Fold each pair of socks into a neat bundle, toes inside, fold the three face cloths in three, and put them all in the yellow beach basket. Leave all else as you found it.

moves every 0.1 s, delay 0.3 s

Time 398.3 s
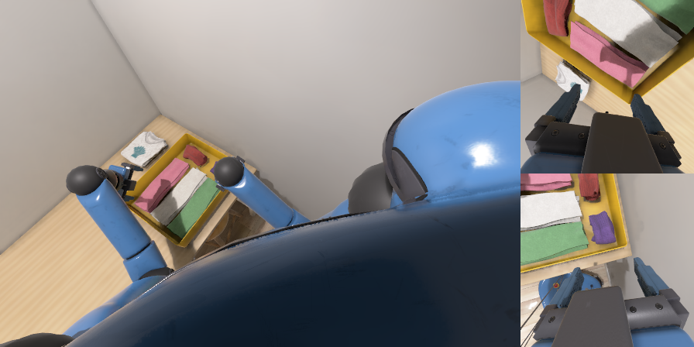C563 R470661330488590542556472578094e537648271 L378661316485592537479533408094e429646239

R506498492 L483499471499495500500
R505499493501500500500 L486499475500495500500
R503499495 L489499481500496501500
R502499497 L492499486499497501500
R502499498 L496499493
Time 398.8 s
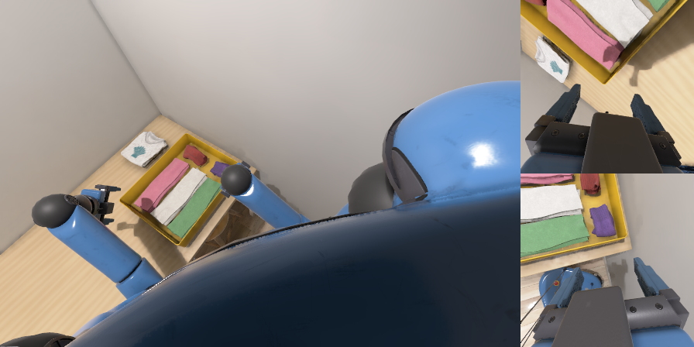C563 R474660326487590542556472578094e542648268 L368660300481592535488533406094e431647233

L499500498
hold
hold
R500500500
hold
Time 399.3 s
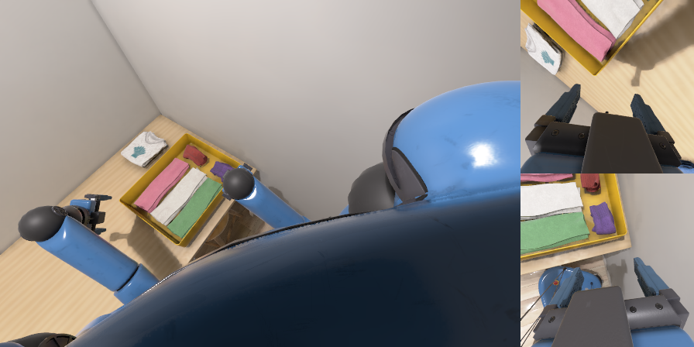C563 R474659324487589543556471578094e543648268 L366660295479592534492533406094e431647232

hold
hold
hold
hold
hold
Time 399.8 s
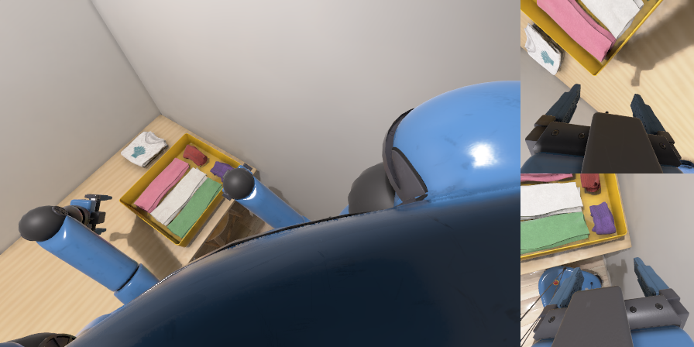C563 R474659324487589543556471578094e543648268 L366660295479592534492533406094e431647232

hold
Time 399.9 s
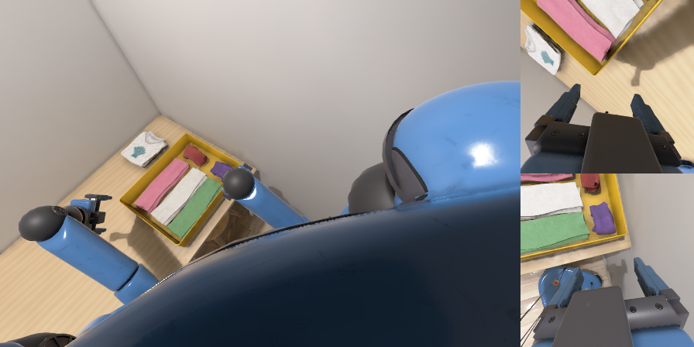C563 R474659324487589543556471578094e543648268 L366660295479592534492533406094e431647232

hold
R500500500
done
